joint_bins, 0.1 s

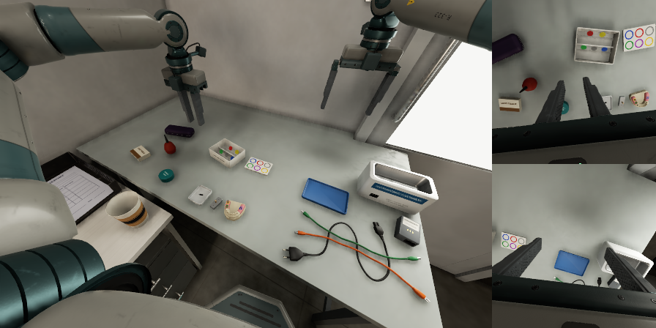R joints 113 17 -100 61 -70 98 -136, 725 -127 1058, 0 0 -100, 0 -100 0, 128. L joints 127 54 -119 101 110 -86 33, 587 366 1000, 4 -1 -100, -16 -99 0, 37. Torso joints 590. Camera 133 27 1317, 67 22 -71, 31 -95 0

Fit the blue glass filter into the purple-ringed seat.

128 128 128 128 128 128 128 255 122 124 129 132 124 135 129 50 128
